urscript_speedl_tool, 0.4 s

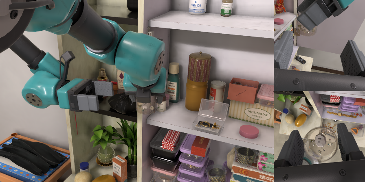R 27 312 684, 9 74 66, 99 0 -13, 56. L -91 319 689, 94 -7 -33, -33 0 -94, 80. Camera 1444, 0 40 91, 100 0 0

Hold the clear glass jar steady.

speedl(in_tool([-0.001, -0.065, -0.084, 0.04, 0.00, -0.06]), a=5) # right
rq_move(116) # right
speedl(in_tool([-0.003, 0.000, 0.052, 0.00, 0.00, 0.00]), a=5) # left
rq_move(37) # left
